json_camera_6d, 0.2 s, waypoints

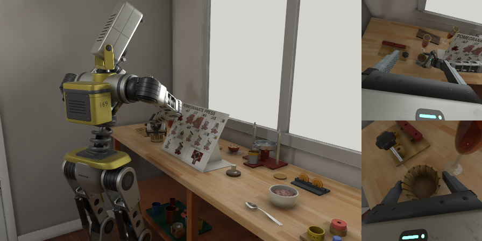R -158 92 1901, -3 46 89, 100 -1 4, 101. L -298 -228 1794, 68 55 48, 46 19 -87, 110. Base. Camera 551, 0 -98 -22
{"right": {"position": [-0.158, 0.092, 1.901], "rotation": [-0.023, -0.888, 0.459, 0.999, -0.007, 0.037], "gripper": 0.101}, "left": {"position": [-0.298, -0.228, 1.794], "rotation": [0.572, -0.812, 0.120, 0.455, 0.192, -0.869], "gripper": 0.110}, "base": [0.000, 0.000, 0.000]}

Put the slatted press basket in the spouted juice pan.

{"right": {"position": [-0.157, 0.092, 1.901], "rotation": [-0.022, -0.888, 0.458, 0.999, -0.007, 0.035], "gripper": 0.074}, "left": {"position": [-0.298, -0.228, 1.794], "rotation": [0.572, -0.812, 0.120, 0.455, 0.192, -0.869], "gripper": 0.110}, "base": [0.000, 0.000, 0.000]}
